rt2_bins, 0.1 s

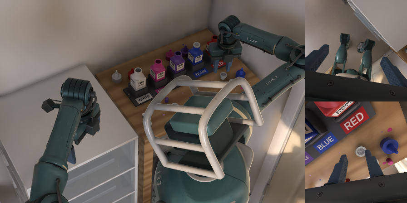R 170 -593 53, -1 -1 -100, -80 -59 1, 37. L 347 58 274, 0 0 -100, 0 -100 0, 110. Base. Camera -120 653 1336, 27 -59 -77, -89 -45 3

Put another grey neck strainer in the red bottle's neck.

0 126 127 126 128 128 127 168 128 128 128 128 128 128 0 128 128 128
